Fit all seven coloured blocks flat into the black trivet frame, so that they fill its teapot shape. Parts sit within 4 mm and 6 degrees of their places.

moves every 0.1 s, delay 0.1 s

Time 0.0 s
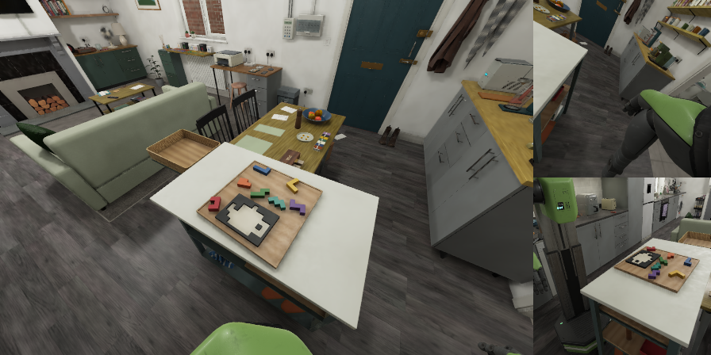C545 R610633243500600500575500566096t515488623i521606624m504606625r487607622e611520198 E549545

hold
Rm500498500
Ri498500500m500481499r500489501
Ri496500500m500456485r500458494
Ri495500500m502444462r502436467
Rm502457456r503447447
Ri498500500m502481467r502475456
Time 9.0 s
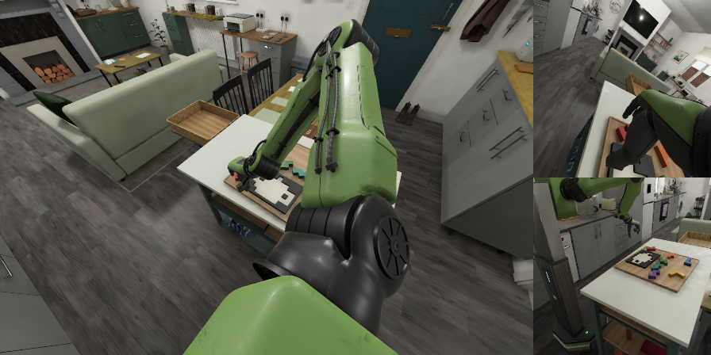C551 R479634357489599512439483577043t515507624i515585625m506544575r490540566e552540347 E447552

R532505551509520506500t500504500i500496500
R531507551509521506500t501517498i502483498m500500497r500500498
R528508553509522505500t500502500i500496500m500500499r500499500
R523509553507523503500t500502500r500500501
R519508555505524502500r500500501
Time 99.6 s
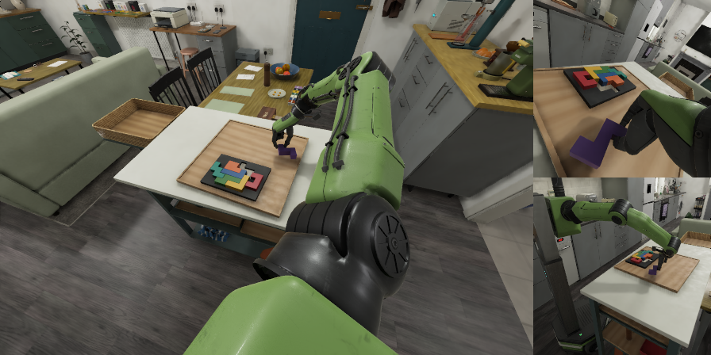C551 R513626393497598483400496493008t515531624i515563625m507544563r490542556e551541348 E447552

R451499485493515499500
R450502481494516499500
R452501480495516499500
R457501480496516499500
R463502481497515498500
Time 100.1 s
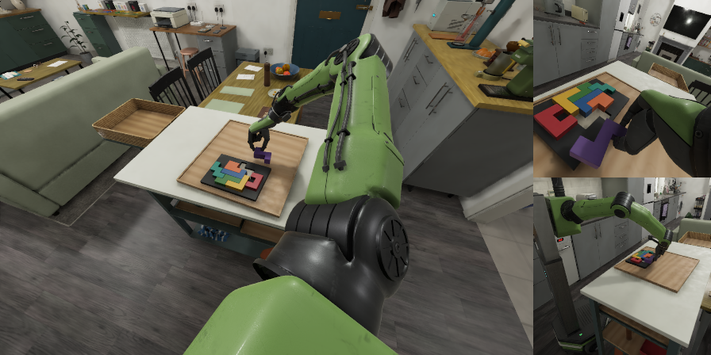C551 R487625384494596473402499521008t515531624i515563625m507544563r490542556e546534348 E447552

R474505483498512498500
R485508486499508499500
R494506491500504499500
R499502497500502500500
R500500500
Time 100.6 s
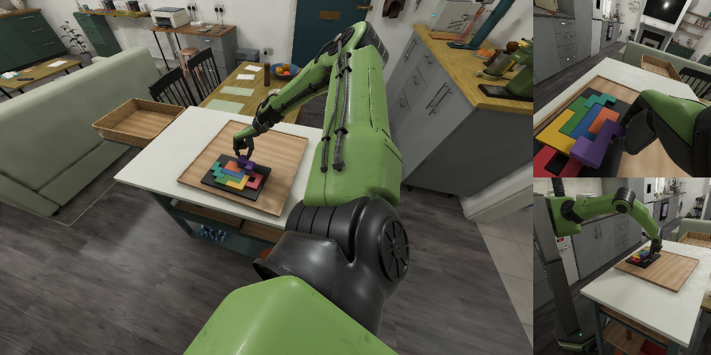C551 R477627377492596471407503536008t515531624i515563625m507544563r490542556e544532348 E447552

hold
hold
R500500500
R500501501501501500500
R500503501502501500500
R500504500503501500500
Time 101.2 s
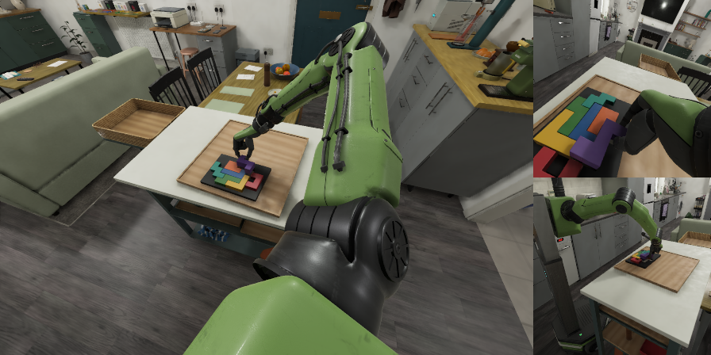C551 R477628378491596473407502538008t515531624i515563625m507544563r490542556e544533348 E447552

R499505499503500499500
R499505498503500499500
R499505499503500499500
R499504499503500499500
R499503499502499499500
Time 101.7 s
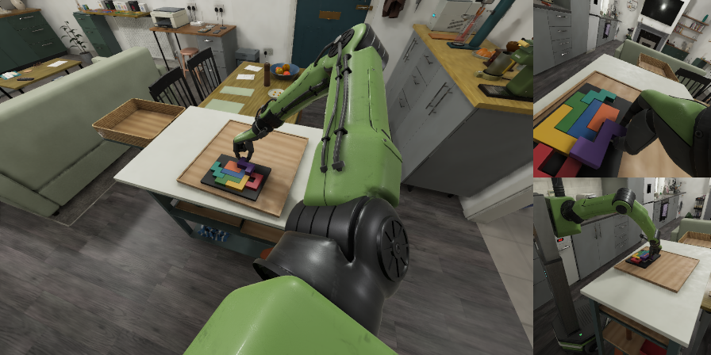C551 R477631378493597479408501538008t515531624i515563625m507544563r490542556e544533349 E447552

R499502499502499499500
R498502499503499499500
R498503499503500498500
R499504499503500498500
R499505498503500498500
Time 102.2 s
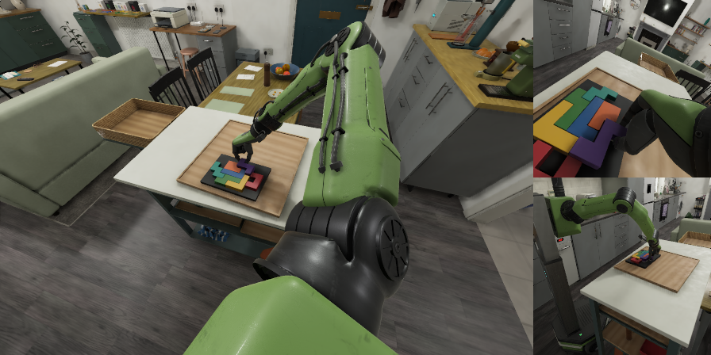C551 R477632377495598483407502537008t515531624i515563625m507544563r490542556e542532349 E447552

R499505498503500498500
R499504499503500498500
hold
hold
R500500500
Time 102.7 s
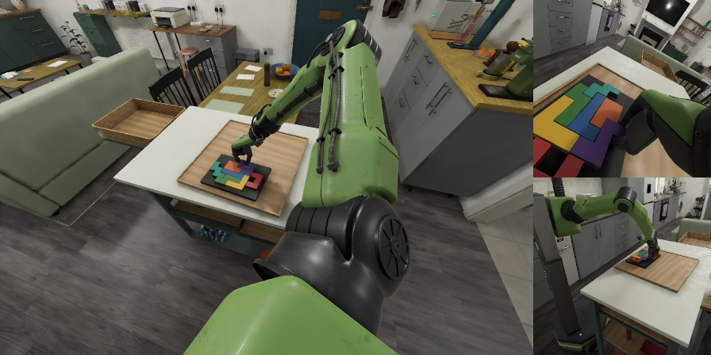C551 R477634377498599487407503537008t515531624i515563625m507544563r490542556e540532349 E447552

hold
Rt501507498i501494498
Rt500501500i500499500
Rt500499500i500501500
Rt500497500i500503500
Rt500497500i500504500
Rt500494500i500505500m500499502r500499502
R500494500497500502500i500506501m500499506r500499505
